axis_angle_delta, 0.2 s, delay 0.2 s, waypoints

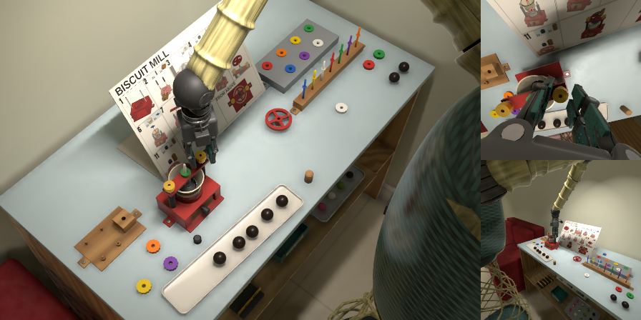R 672 -21 959, 0 0 -100, -61 -79 0, 34. Base. Camera 146 552 2062, 33 -46 -83, -81 -58 0

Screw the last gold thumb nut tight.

position: -0.1 0.0 -0.1; rotation: 0.01 0.00 1.00 47.7
base: 0.0 0.0 0.0
